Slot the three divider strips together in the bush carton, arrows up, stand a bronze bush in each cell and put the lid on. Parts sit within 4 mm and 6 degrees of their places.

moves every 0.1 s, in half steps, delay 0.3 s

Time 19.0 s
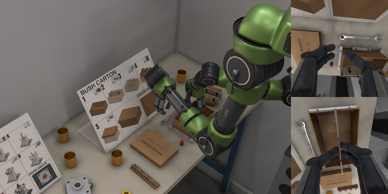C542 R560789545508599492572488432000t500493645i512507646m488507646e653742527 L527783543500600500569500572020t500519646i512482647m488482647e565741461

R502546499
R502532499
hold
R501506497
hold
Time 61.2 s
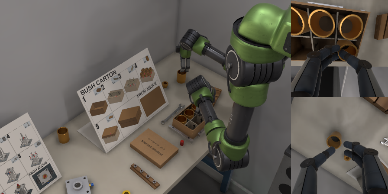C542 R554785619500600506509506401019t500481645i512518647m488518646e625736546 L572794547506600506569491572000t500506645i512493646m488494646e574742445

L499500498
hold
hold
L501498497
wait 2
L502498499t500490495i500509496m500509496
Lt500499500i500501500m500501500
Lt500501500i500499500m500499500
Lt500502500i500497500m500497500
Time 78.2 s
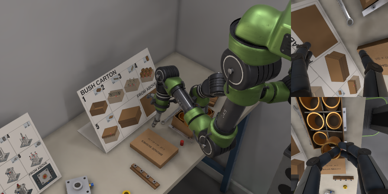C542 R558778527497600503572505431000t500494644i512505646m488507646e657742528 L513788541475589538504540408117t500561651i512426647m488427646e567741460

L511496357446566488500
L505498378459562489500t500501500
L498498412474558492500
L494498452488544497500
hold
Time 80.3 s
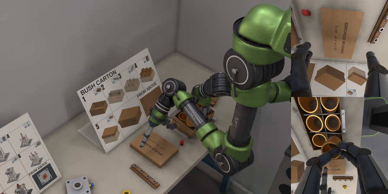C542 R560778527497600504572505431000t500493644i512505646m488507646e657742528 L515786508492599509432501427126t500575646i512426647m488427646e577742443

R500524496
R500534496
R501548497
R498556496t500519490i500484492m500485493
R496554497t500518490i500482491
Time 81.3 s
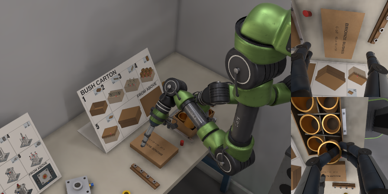C542 R560786527497600508572508431000t500494643i512506646m488505645e657742528 L515786508491599509432500427126t500575646i512426647m488427646e577742443

hold
R498530492
R498524492
R498518492
R498512492
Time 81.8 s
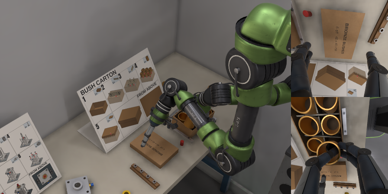C542 R560787527495599509571510430000t500493643i512504645m488505645e658742528 L515786508491599509432500427126t500575646i512426647m488427646e577742443

R497498493
R497484493
R497470495
R498462496
R502464499m500485492
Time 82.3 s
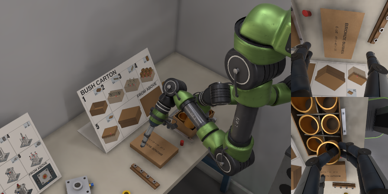C542 R560786526497600508571508431000t500492644i512505645m488505645e658742528 L515786508491599509432500427126t500575646i512426647m488427646e577742443

hold
hold
hold
hold
hold
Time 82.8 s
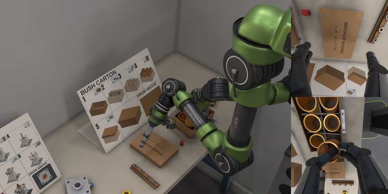C542 R560781526500600507572505431000t500493644i512505645m488505645e655742528 L515786508492599509432501427126t500575646i512426647m488427646e577742443

hold
R514480506503506501500
R531466518504516500500
R564470540507532497500
R592488562510548493500
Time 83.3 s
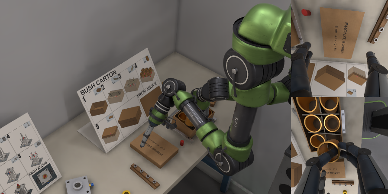C542 R560781526500600507572505431000t500493644i512505645m488505645e655742528 L515786508492599509432501427126t500575646i512426647m488427646e577742443

R615504578513560489500
R624512587513566489500
R627514590514570487500
R628516591514570487500
R627514590513570485500
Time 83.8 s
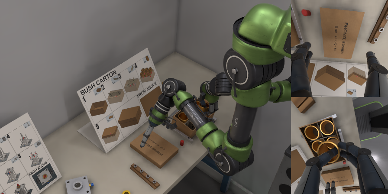C542 R574778536506599512553507415000t500493644i512505645m488505645e662741529 L515786508492599509432501427126t500575646i512426647m488427646e577742443

R626514586511568486500
R611512573509560487500
R589514559506548488500
R558528537505530491500
R532544520
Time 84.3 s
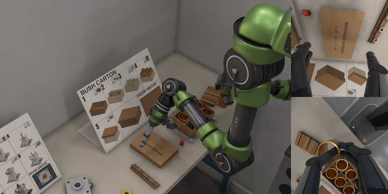C542 R598781553520597512511510401000t500493644i512505645m488505645e673739527 L515786508492599509432501427126t500575646i512426647m488427646e577742443

R514562506
R505570502
R502570499
R502564499
R501544497
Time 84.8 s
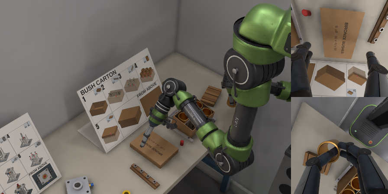C542 R607788559526596510494512401000t500493644i512505645m488505645e677738523 L515786508492599509432500427126t500575646i512426647m488427646e577742443

R501524497
hold
hold
hold
hold
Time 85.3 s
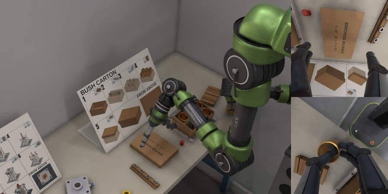C542 R607798559527596511494513401000t500493644i512505645m488505645e676738523 L515786508492599509432500427126t500575646i512426647m488427646e577742443

R502500499
R502506499
R502510499500502500500
R501512497
R499514498
R499514498
R500514500
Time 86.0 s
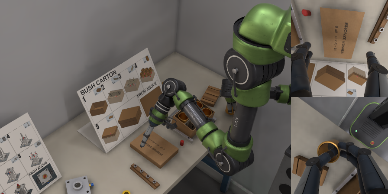C542 R607799559526596510494512401000t500493644i512505645m488505645e676738523 L515786508492599509432500427126t500575646i512426647m488427646e577742443

R502496499
Ri500486493m500484492
hold
R502498499
hold
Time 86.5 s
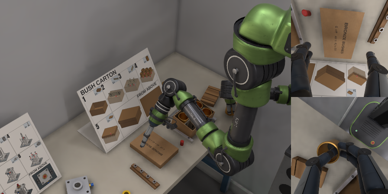C542 R607801559526596510494512401000t500493644i512504645m488505645e676739523 L515786508492599509432501427126t500575646i512426647m488427646e577742443

hold
Rt500512494i500491496m500490495
R502500499t500502499i500498499m500498499
Rt500499500i500501500m500501500
Rt500498500i500502500m500503500
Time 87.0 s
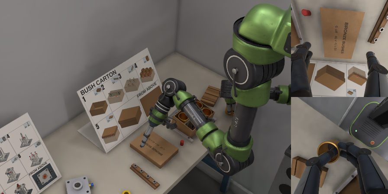C542 R607801559527596510494512401000t500493644i512505645m488505645e676739523 L515786508492599509432500427126t500575646i512426647m488427646e577742443

Rt500497500i500504500m500504500
Rt500497500i500504500m500504500
hold
Ri500504500m500503500
Rt500498501i500504501m500503501
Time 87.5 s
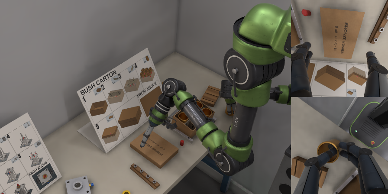C542 R607801560527596510494512401001t500489645i512507645m488508645e676739523 L515786508492599509432500427126t500575646i512426647m488427646e577742443

Rm500503501
Rt500498501i500503501
hold
R502490499t500499500m500501500
R502468499
R502444499
R501424497
R501416497
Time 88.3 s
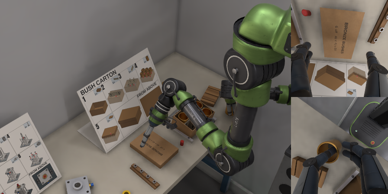C542 R607801560527596510494512401012t500485646i512514646m488514646e676739523 L515786508492599509432500427126t500575646i512426647m488427646e577742443

R502418499
R502430499
R502454499
hold
R502490499
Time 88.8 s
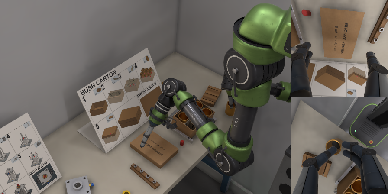C542 R607788559526596510494512401012t500485645i512514646m488514646e677738523 L515786508492599509432500427126t500575646i512426647m488427646e577742443

hold
hold
hold
hold
hold
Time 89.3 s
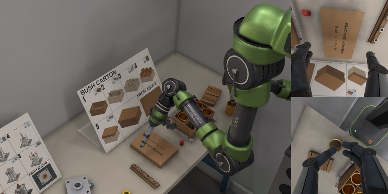C542 R607782560526596510494512401012t500485645i512514646m488514646e676738523 L515786508492599509432500427126t500575646i512426647m488427646e577742443

R499500498
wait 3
R502500499499498503500t500497500i500503500m500503500 L521488516502522495500
R502500499498496505500t500496500i500504500m500504500 L542476533504546489500
R504502498497494508500 L563468552506568484500
R504502500498492510500 L575466564505582482500
R506504499497492512500 L583470571504588480500
R504504500496490515500 L587474574503592479500
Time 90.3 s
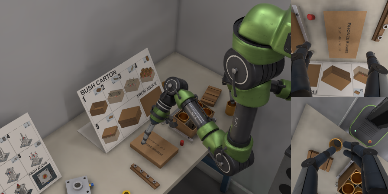C542 R607782560525596510495512401018t500482645i512517646m488517646e677738523 L518784511496599510423503436126t500575646i512426647m488427646e577742443

R506506499497490517500 L587482576500592478500
R506504499497490517500 L587488576496592478500
R506504499495490518500 L588494577494592478500
R504504500495490518500 L589494579492592479500
R506506499494490516500 L592496580490592480500
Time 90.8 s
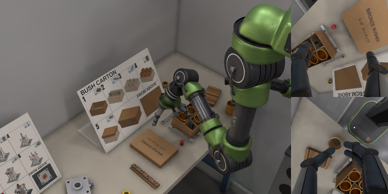C542 R608783560516598509500509400020t500481646i512518647m488518646e682736521 L534779524515599508402516489126t500575646i512426647m488427646e576742444

R504504498496490515500 L591496578487590482500
R504504498495490513500 L584498573486584485500
R504504498496492511500 L574498562488574488500
R504502498498494510500 L551498542491552491500
R504502498499496507500
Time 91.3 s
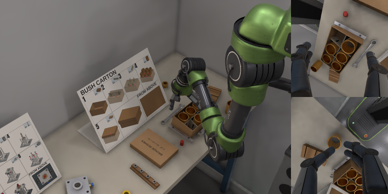C542 R608784560505600507505506400020t500481646i512518647m488518646e689733517 L552778539527595487416530545126t500575646i512426647m488427646e572742456

L512498507
R501500497499498503500
L501498497502500499500
hold
hold
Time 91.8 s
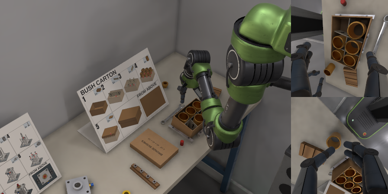C542 R609785560500600505509505401020t500481646i512518647m488518646e693731515 L560778546526593474433536565126t500575646i512426647m488427646e571740466

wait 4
L499500498
hold
hold
L501518497
L501536497
L501554497
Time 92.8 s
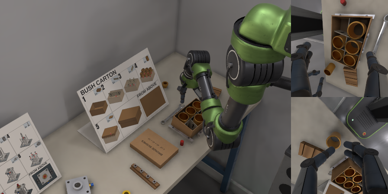C542 R608785560499600505509505401020t500481646i512518647m488518646e693731514 L560778546526593475433536565126t500575646i512426647m488427646e571740466

L501562497
L503556496
L505546493
L508530489
L508516489
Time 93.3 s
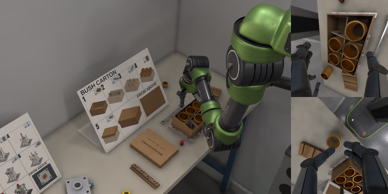C542 R608785560499600505509505401020t500481646i512518647m488518646e693731514 L560786546526593475433536565126t500575646i512426647m488427646e571740464

L508506489
L508502489
L508500489t500499500
L510500489
L510500489t500497501
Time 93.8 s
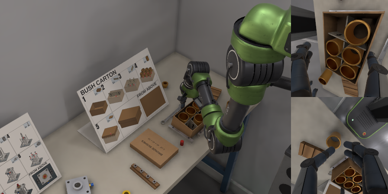C542 R608785560499600505509505401020t500481646i512518647m488518646e693731514 L561791545526593475433536565126t500576645i512426647m488427646e572741462

Lt500495502
L507500492
Lt500492503
Lt500492503
Lt500491504
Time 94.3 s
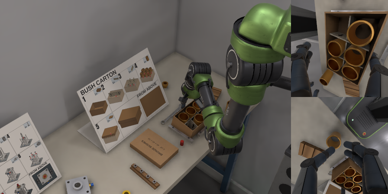C542 R608785560499600505509505401020t500481646i512518647m488518646e693731514 L562791543526593475433536565126t500580643i512426647m488427646e572741461

hold
Lt500491504
hold
Lt500490504
hold
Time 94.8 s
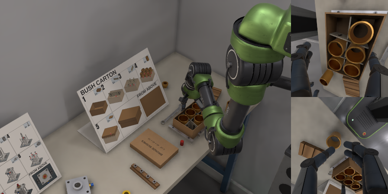C542 R608785560499600505509505401020t500481646i512518647m488518646e693731514 L562791543526593475433536565126t500578644i512426647m488427646e572741460

L495498503t500489504
L487496511
L485476514t500489504
L489454510
L510442493504500503500
L532448474505498506500t500498501
L553468457506498508500t500500501
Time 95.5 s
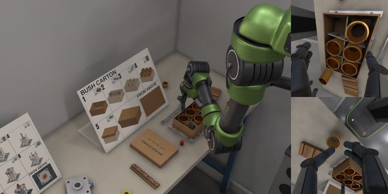C542 R608785560499600505509505401020t500481646i512518647m488518646e693731514 L561790545526593475433536565126t500571647i512426647m488427646e572741462

L559492452509496509500t500505498
L545520460t500507497
L525542474
L506556486
L498562492
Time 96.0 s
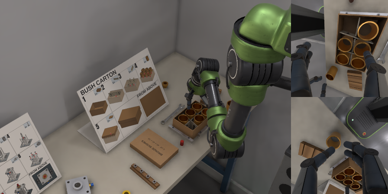C542 R609785560499600505509505401020t500481646i512518647m488518646e693731514 L567783540522595479431530566126t500570647i512426647m488427646e573741457

L493554495t500501500
L493542495
L490526494
L489512492
L487504491
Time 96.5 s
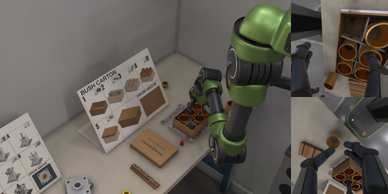C542 R608785560499600505509505401020t500481646i512518647m488518646e693731514 L569793538522596480430529565126t500575645i512426647m488427646e574742451

L488500493
L488500494
L494498496
L504492500
L512480503
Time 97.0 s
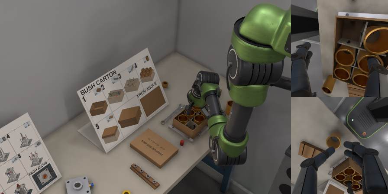C542 R609785560499600505509505401020t500481646i512518647m488518646e693731514 L567796536522596480430529566126t500575646i512426647m488427646e574742450

L516456506
L510434506502500504500
L491420513511500513500
L470416521523500524500
L455424526532500534500
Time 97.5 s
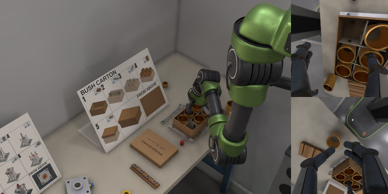C542 R608785560499600505509505401020t500481646i512518647m488518646e693731514 L568792537521596480430529566126t500575646i512426647m488427646e574742451

L450436526533500535500
L463456520525500528500
hold
L491490504
hold
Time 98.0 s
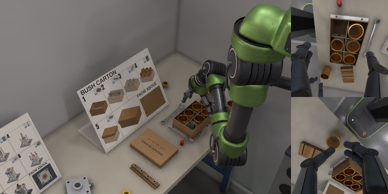C542 R608785560499600505509505401020t500481646i512518647m488518646e693731514 L561778542505600496427507568126t500575646i512426647m488427646e574742449

hold
hold
L504514471489492487500
L509530445478486473500
L511540426471480463500
L510544424470480461500
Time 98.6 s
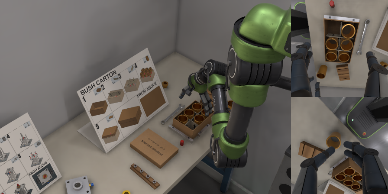C542 R608785560499600505509505401020t500481646i512518647m488518646e693731514 L559776543500600500427500568126t500575646i512426647m488427646e574742448

L506548444477486471500
L501552466
L498556483494496492500
L496558491
L496554495
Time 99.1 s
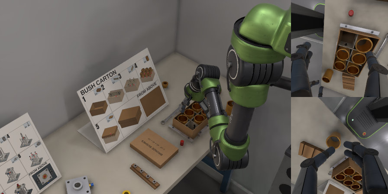C542 R608785560499600505509505401020t500481646i512518647m488518646e693731514 L561783532520597485423525559126t500575646i512426647m488427646e574742446

L494546496
L490530498
L488518497
L488506497
L488502497
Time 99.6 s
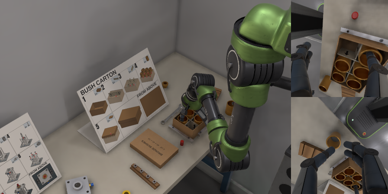C542 R608785560499600505509505401020t500481646i512518647m488518646e693731514 L560793529524596483423529556126t500575646i512426647m488427646e575742444

hold
L495498498
L506492499
L513480500
L516460501
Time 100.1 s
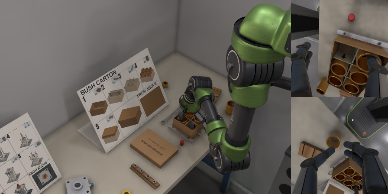C542 R608785560499600505509505401020t500481646i512518647m488518646e693731514 L558796529524596483423529557126t500575646i512426647m488427646e575742444

L511440499500498500500
L491438491504484503500
L471448481504468505500
L445468469508446507500
R501502497 L427484460510430511500
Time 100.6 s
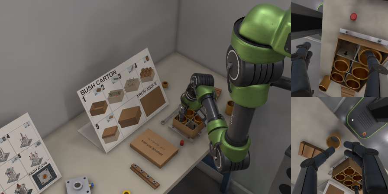C542 R608785560499600505509505401020t500481646i512518647m488518646e693731514 L560791529524596483423529556126t500575646i512426647m488427646e575742444

R501522497 L415496452511420513500
R501544497t500504500i500496500m500496500 L409500450510416515500
R501560497t500505500i500495500m500495500 L408502451508414516500
R499564498t500505500i500495500 L408504451507412519500
R502548499t500505500i500495500m500495500 L409504453505412520500
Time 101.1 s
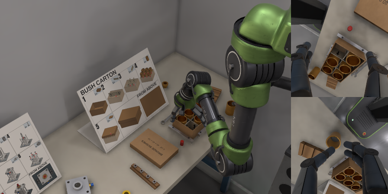C542 R608786560499600505509505401020t500481646i512518647m488518646e693731514 L550785525523597496407523529126t500575646i512426647m488427646e576742440

Rt500505500i500495500m500495500 L409504453503412521500
Rt500505500i500495500m500495500 L409504453501414520500
Rt500505500i500495500m500495500 L409502453498414519500
Rt500501500i500495500m500495500 L417502456495422518500
Rt500501500i500499500m500499500 L426502462494432516500
